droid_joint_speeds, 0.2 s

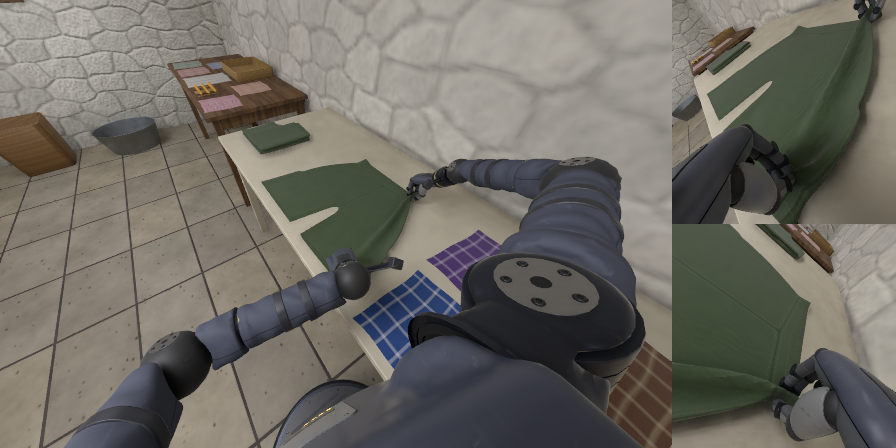R joints 67 82 -101 62 134 -23 -42, 480 -672 820, 5 0 -100, 99 -10 5, 0, tips 18 44 121, 20 61 126, 5 57 125, -13 53 122, -28 55 110. L joints 52 -16 -94 85 14 -80 85, 362 -271 821, 0 -15 -99, -93 35 -5, 0, tips 17 -47 121, 20 -58 125, 4 -57 125, -13 -52 122, -28 -53 109. Torso joints 693. Base. Head -35 48. Camera 114 -45 1403, 55 -38 -74, -57 -82 0

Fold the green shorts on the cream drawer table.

[0.14, 0.05, -0.01, 0.06, -0.24, -0.08, 0.21, 1.00, 0.000, 0.000, 0.000, 0.000, 0.000, 0.000, 0.000, 0.000, 0.000, 0.000, 0.000, 0.000, 0.000, 0.000, 0.000, 0.00, 0.00, 0.16, 0.06, 0.00, -0.09, -0.14, 1.00, 0.000, 0.000, 0.000, 0.002, 0.005, 0.001, 0.000, 0.000, 0.000, 0.000, 0.000, 0.000, 0.000, 0.000, 0.000, 0.005, 0.000, 0.000, 0.00, 0.00, 0.00]
